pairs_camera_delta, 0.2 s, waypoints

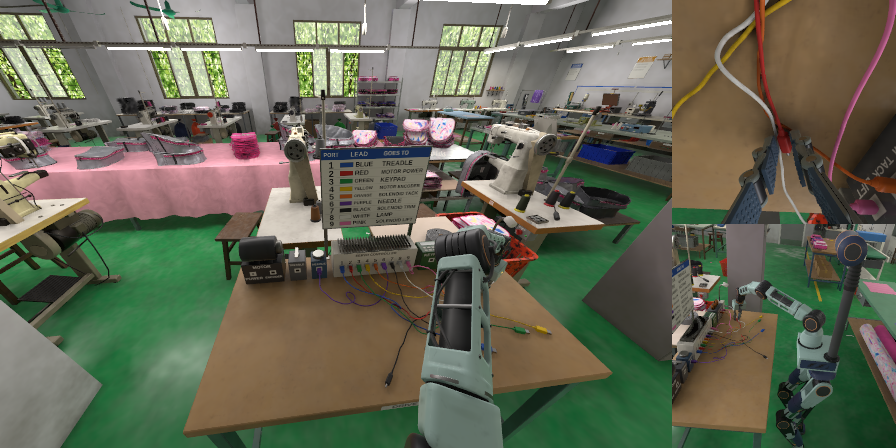R 581 250 903, 27 69 68, -59 -43 68, 19. Base. Head -6 32. Camera 722, 0 -85 -53

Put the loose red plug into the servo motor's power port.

position x=+0 y=+0 z=+0 | head pan=+0.0 tilt=-0.1
